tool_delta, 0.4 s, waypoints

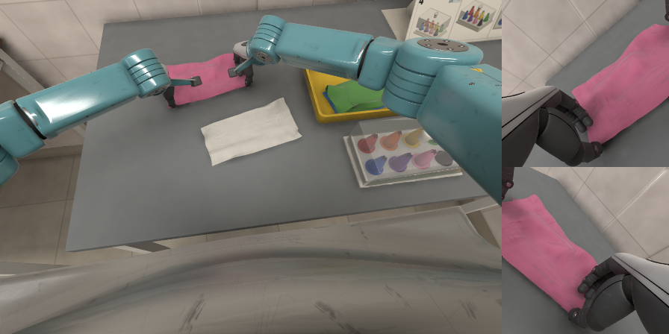R -17 527 520, -1 100 2, -38 -3 92, 26, tips 15 27 125, 21 67 125, 4 67 125. L -220 526 443, -2 100 3, 38 3 -93, 27, tips 15 -26 124, 21 -67 125, 4 -67 125. Base. Head -9 66. Camera 547, 0 91 41, 100 0 0

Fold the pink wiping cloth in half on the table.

R500500507500500500499t500500500i500500500m500500500 L500500507500500500501t500500500i500499500m500500500 E500500
